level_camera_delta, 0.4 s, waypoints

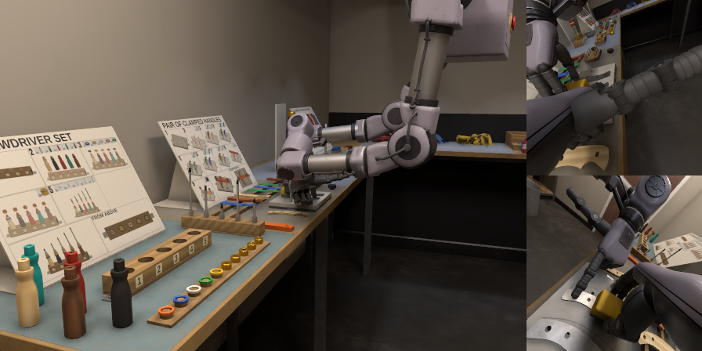R 96 301 1410, -1 100 -1, -37 -1 -93, 33, tips 11 21 124, 22 69 125, 5 70 125, -12 43 56, -28 40 51. L 153 341 1292, 26 96 -9, 1 -10 -100, 78, tips 122 -1 32, 31 -148 90, 5 -40 63, -11 -38 59, -27 -36 55. Base. Camera 1196, 0 18 98, 100 0 0

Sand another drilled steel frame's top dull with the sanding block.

R506507498500500499485t508540485i498481494m500481493r500500500l500500500 L501506496495500500486t500500500i499511513m500498501r500501500l500501501 B500500500
